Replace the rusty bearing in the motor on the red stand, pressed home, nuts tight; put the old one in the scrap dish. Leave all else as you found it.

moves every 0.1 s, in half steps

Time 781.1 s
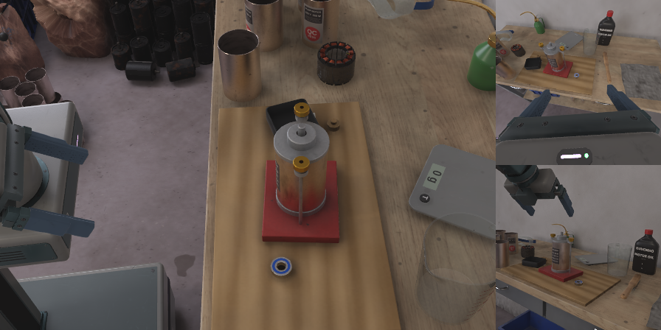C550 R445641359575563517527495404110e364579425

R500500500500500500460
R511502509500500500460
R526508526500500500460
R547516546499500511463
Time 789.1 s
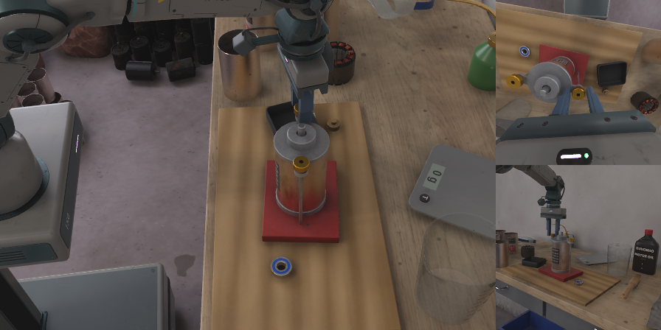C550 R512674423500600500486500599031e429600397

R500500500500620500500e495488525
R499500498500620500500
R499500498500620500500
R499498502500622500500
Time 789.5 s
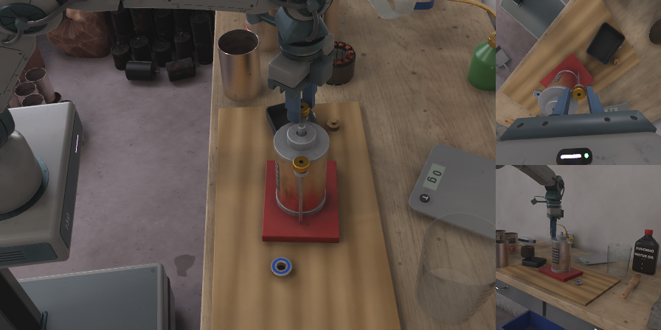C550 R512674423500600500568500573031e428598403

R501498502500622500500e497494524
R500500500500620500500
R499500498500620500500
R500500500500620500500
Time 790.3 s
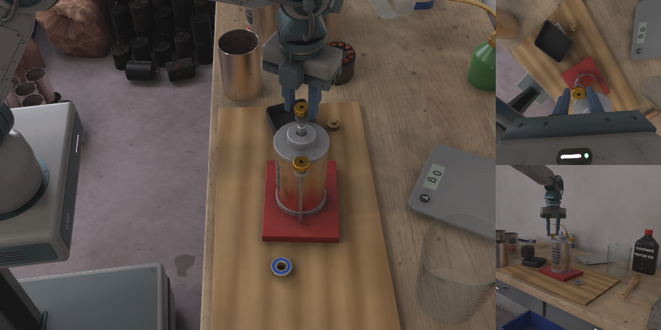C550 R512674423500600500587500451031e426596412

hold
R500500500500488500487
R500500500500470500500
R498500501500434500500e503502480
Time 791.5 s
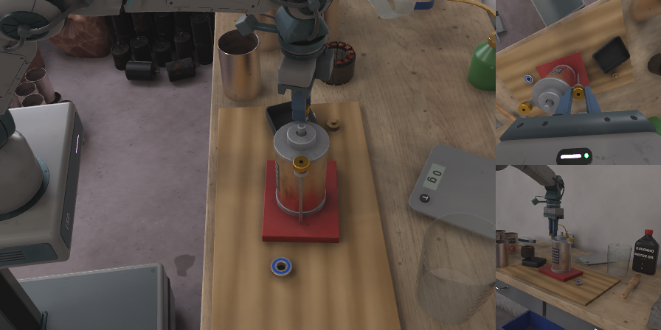C550 R512674423500600500517500599024e428599401

R498500501500378500500
R498500501500378500500
R498500501500378500500
R498500501500380500500e511522466
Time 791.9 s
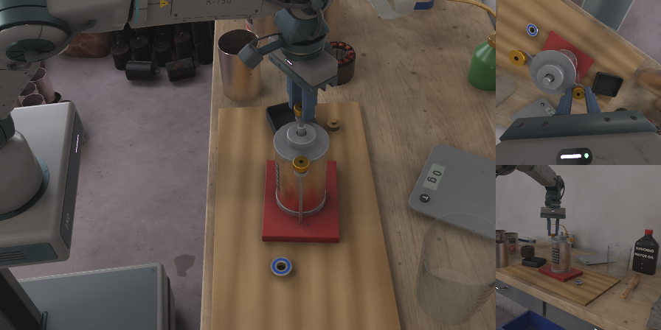C550 R512674423500600500433500574024e429602394

R498500501500380500500
R498500501500378500500
R498500501500378500500
R498500501500378500500e513528465
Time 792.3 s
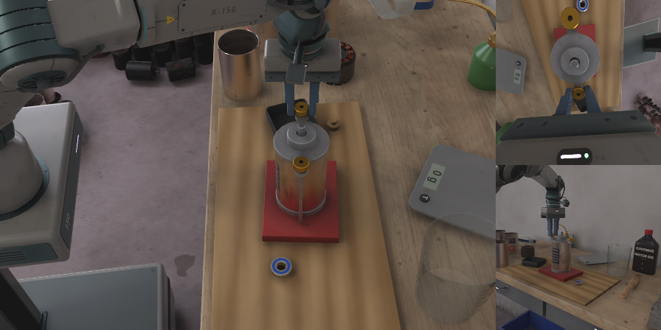C550 R512673423500600500400500494024e431606388

R498500501500380500500
R498502501500380500500
R498502501500378500500e514532471
R498502501500378500500
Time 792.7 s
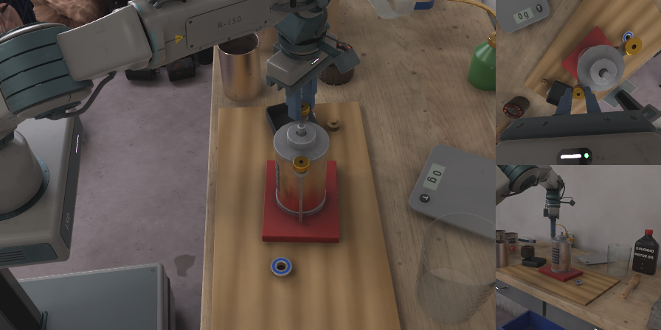C550 R512673423500600500442500418024e434612381

R498502501501388502500
R498502501501428502500
hold
R498502501500496500500
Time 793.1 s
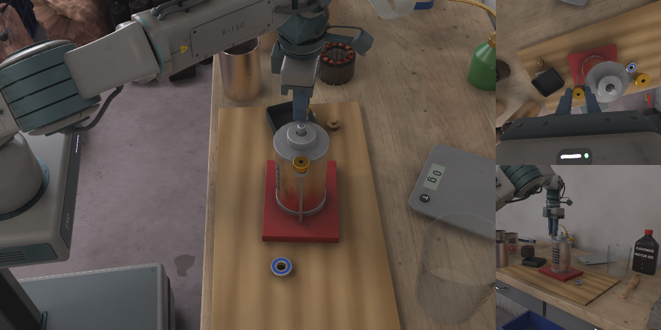C550 R512673423500600500482500402024e436616378

hold
R500500500
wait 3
R498500501500512500510
R498502501500530500507
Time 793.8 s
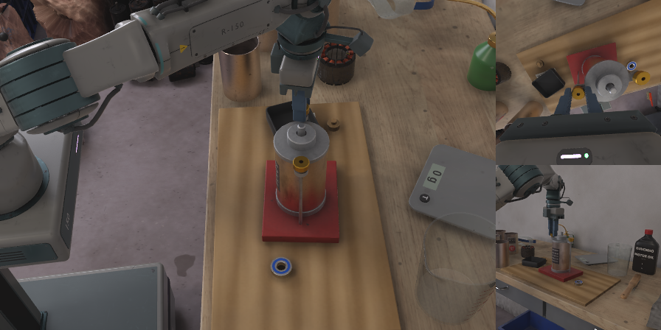C550 R512673423500600500476500403032e435616378

R498502501500566500500
R500500500500600500500
R500498500500618500500e488474524
R500498500500622500500
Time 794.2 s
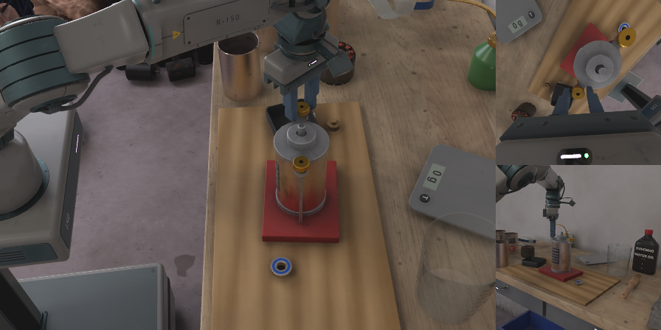C550 R512674423500600500417500444031e433611382

R500498500500622500500
R500498500500620500500
R500500500500620500500e492478528
R500500500500620500500
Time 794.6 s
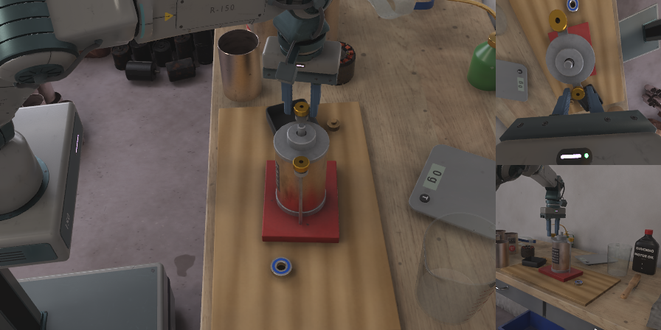C550 R512674423500600500405500530031e431605389

R499500498500622500500
R500498500500622500500
R500498500500620500500e494484529
R500500500500620500500
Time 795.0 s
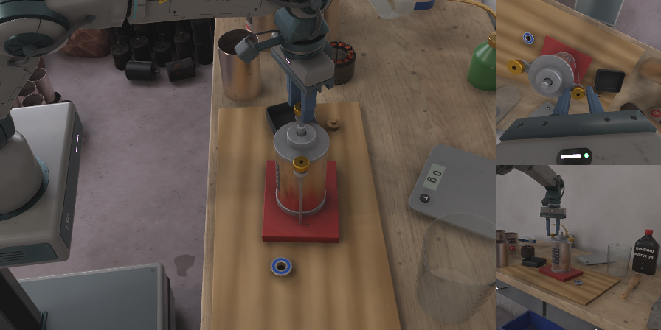C550 R512673423500600500464500593031e429601396

R500500500500620500500
R501498502500620500500
R500500500500622500500e495490525
R499500498500622500500
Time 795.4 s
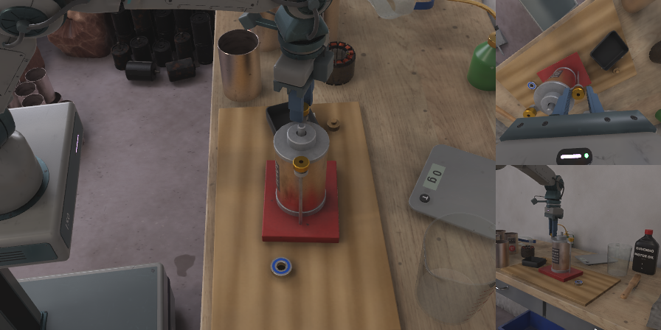C550 R512674423500600500550500586031e428598402

R499500498500620500500
R501498502500620500500
R501500502500620500500
R500500500500622500500e497494520
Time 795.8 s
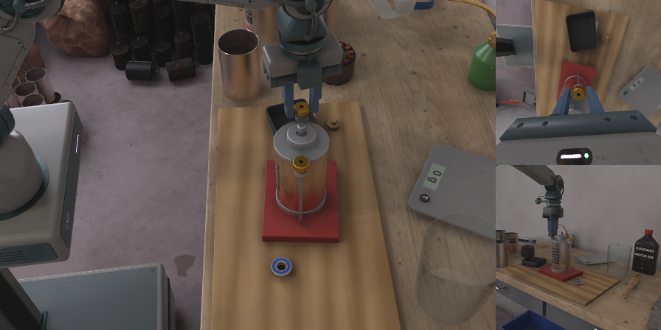C550 R512674423500600500599500515031e427596408

R499500498500622500500
R499500498500612500500
R500500500500570500500
R501500502500526500500
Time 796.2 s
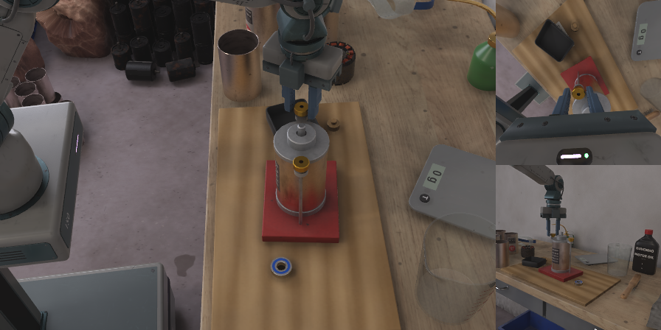C550 R512674423500600500588500452031e426596412

R500500500
hold
R500500500500498500488
R500500500500488500500
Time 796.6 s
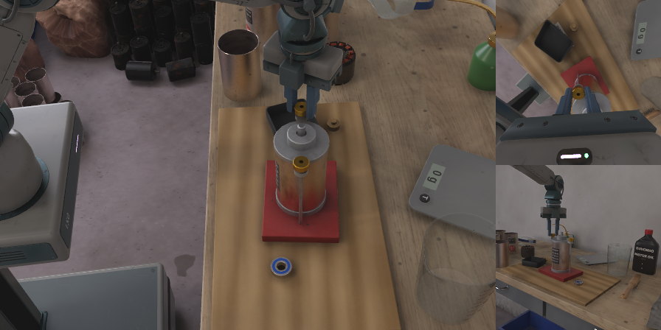C550 R512674423500600500588500453024e427596412

R500500500500472500500
R500500500500434500500
R500500500500398500493
R500500500500382500504e502506470
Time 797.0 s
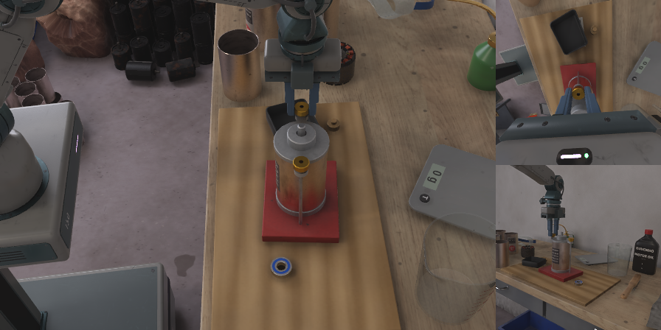C550 R512674423500600500600500507024e427596410

R500500500500380500500
R500500500500380500500
R500500500500380500500
R498500501500378500500e503510468
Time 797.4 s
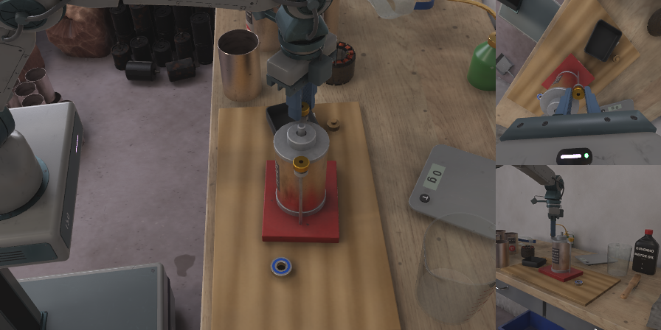C550 R512673423500600500558500582024e427597405

R498500501500378500500
R498500501500378500500
R498500501500380500500
R498500501500380500500e507516467
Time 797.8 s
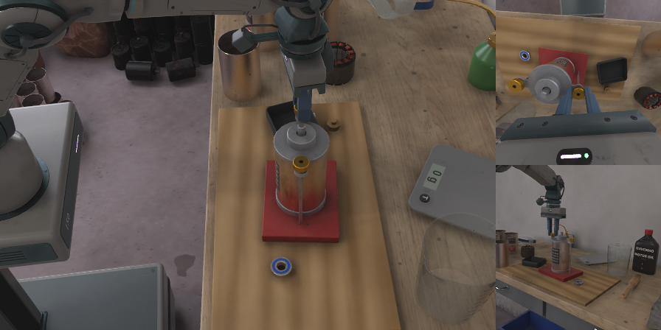C550 R512673423500600500472500596024e428600398

R498500501500378500500
R498500501500378500500
R498500501500380500500
R498500501500380500500e511524466
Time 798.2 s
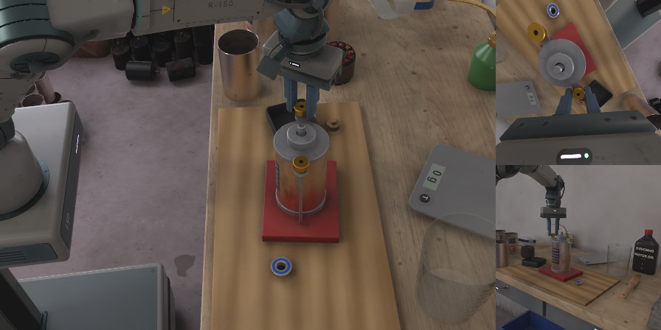C550 R512673423500600500408500538024e430603392

R498500501500378500500
R498500501500378500500
R498502501500380500500
R498502501500380500500e516530468
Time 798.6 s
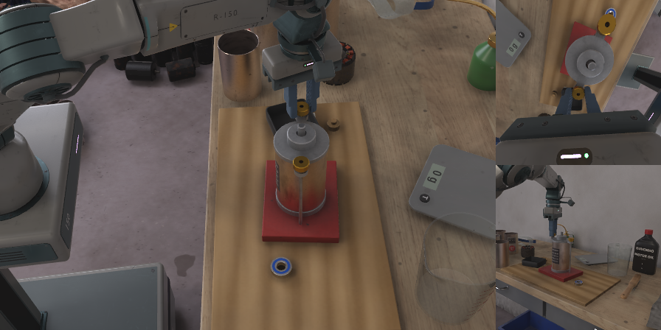C550 R512673423500600500412500452024e432609385

R498502501501378502500
R498502501501378502500
R498502501500388500500
R498502501500428500500e509522483
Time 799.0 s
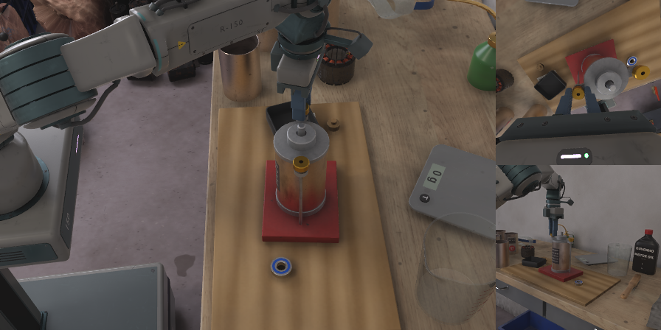C550 R512673423500600500477500403024e435615379

hold
hold
hold
R498502501500512500510
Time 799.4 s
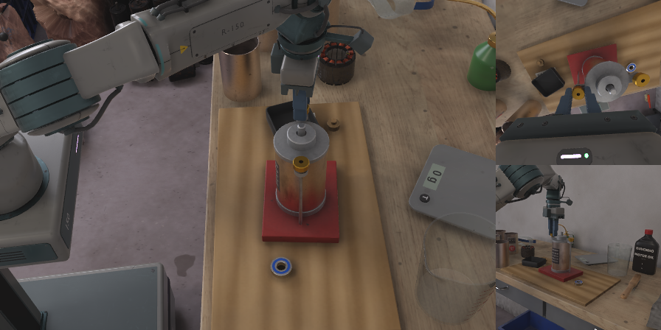C550 R512673423500600500481500402024e435616378

R498502501500530500508
R498500501501566502500
R500500500501602502500
R500500500500618500500e489472526
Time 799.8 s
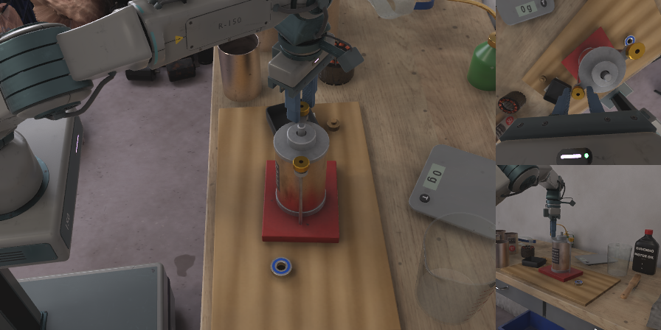C550 R512673423500600500431500427032e434612381

R500498500498620501500
R500498500500622500500
R500498500500622500500e488474529
R499500498500620500500
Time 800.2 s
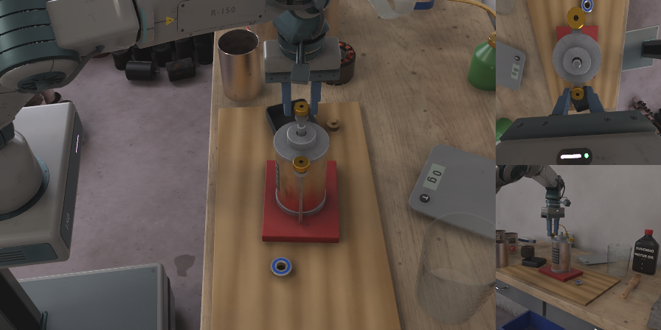C550 R511673423500600501400500508032e431607387

R502500499500620500500
R501498502500622500500e493478531
R501498502500622500500
R499500498500620500500
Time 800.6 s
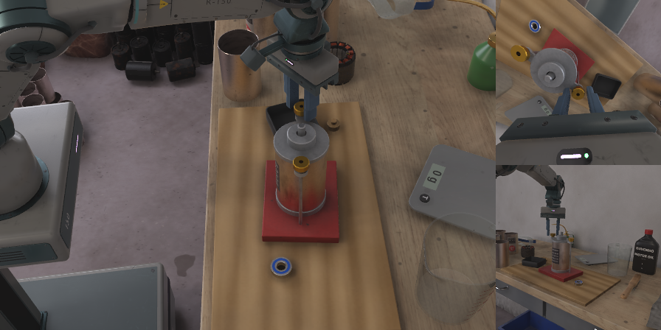C550 R512673423500600500444500583032e429602394

R499500498500620500500
R498500501500620500500e495488526
R500500500500620500500
R502500499501622502500
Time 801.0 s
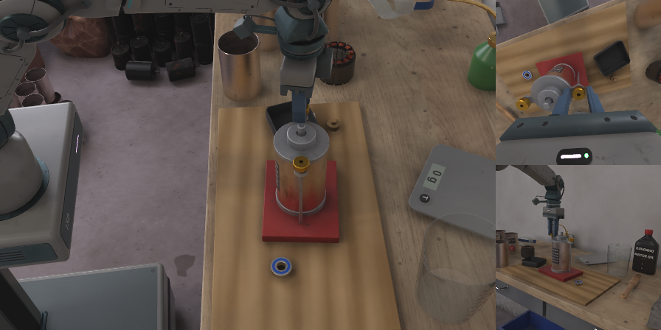C550 R512673423500600500530500596032e428599400

R500498500501622502500
R500500500500620500500
R500500500500620500500e494492523
R500500500500620500500
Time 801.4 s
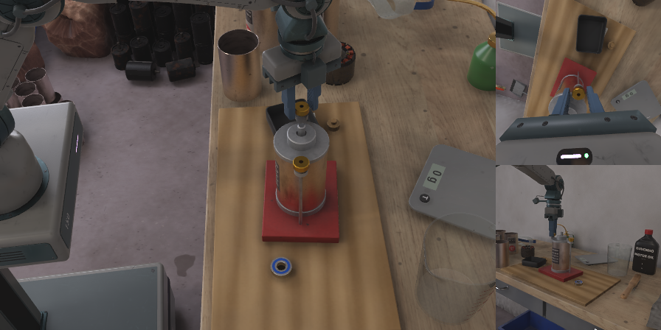C550 R512673423500600501593500536032e427597407

R499500498500622500500
R500498500500622500500
R500498500500612500500e499496519
R500500500500570500500
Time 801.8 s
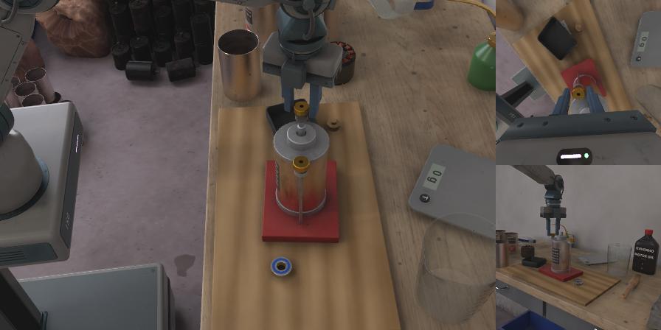C550 R512673423500600500590500456032e426596412

R499500498500526500500
hold
R501500502
hold
hold
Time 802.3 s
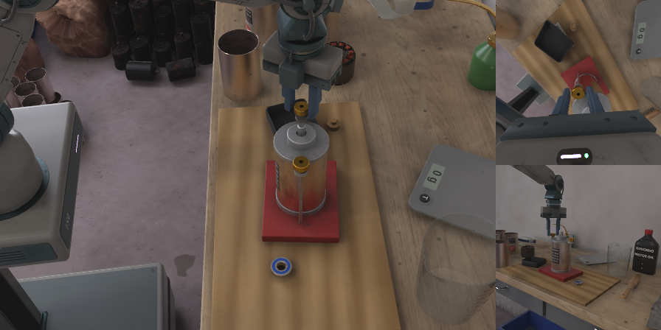C550 R512673423500600500587500452032e426595412

R500500500500488500487
R500500500500470500500
R500500500500434500500
R500500500500400500500
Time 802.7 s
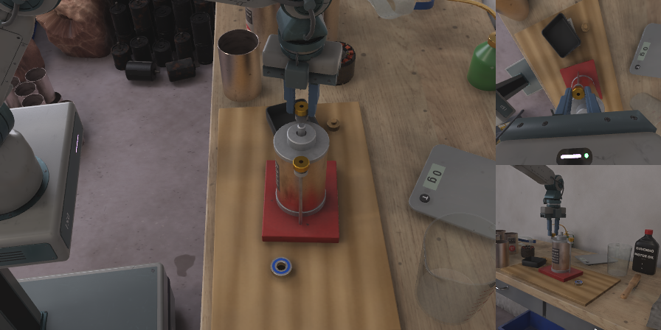C550 R512673423500600500599500485024e426596411

R499500498500384500493e502506472
R499500498500380500500
R500500500500378500500
R500500500500378500500
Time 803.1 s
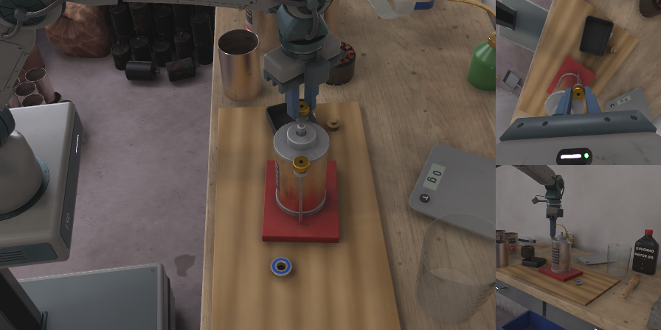C550 R512673423500600500574500567024e427597406

R500500500500380500500e504510470
R500500500499380498500
R500502500500378500500
R500502500500378500500e505514469
